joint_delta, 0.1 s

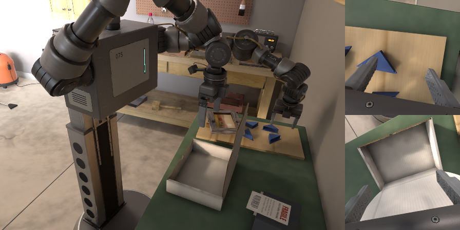R joints 142 -7 -134 105 -29 38 -157, 458 -11 1119, 0 0 -100, 0 100 0, 110. L joints 95 20 -134 43 -71 21 31, 658 441 921, -3 26 -97, 99 11 0, 82. Torso joints 764. Base. Camera 700 -685 1525, -42 75 -50, 86 51 4

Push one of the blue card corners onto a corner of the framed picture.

R500500500500500500500500 L528589576664497432563500 B500500500
